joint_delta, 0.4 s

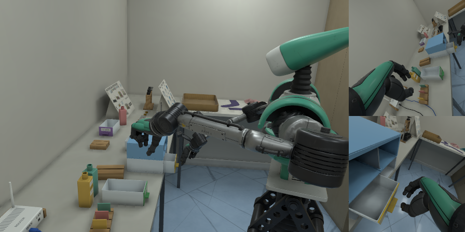R joints 55 46 -84 95 22 -84 139, 517 -257 43, 31 10 -94, 31 -95 0, 20, tips 15 29 124, 23 64 125, 6 65 125, -10 40 66, -22 39 59. L joints 58 107 -52 120 125 -37 -30, 426 338 369, 30 -18 -94, -78 53 -35, 26, tips 15 -26 124, 24 -67 125, 6 -67 125, -10 -40 66, -21 -39 59. Torso joints 385. Base. Camera 43 1054 719, 36 -89 -29, -92 -39 4

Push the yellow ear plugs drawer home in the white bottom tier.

R511410513365503533463501t500500500i500499499m500500501r500500499l500500500 L500499500499500500500500t500500500i500500501m499500500r500500500l500500499 B500500500
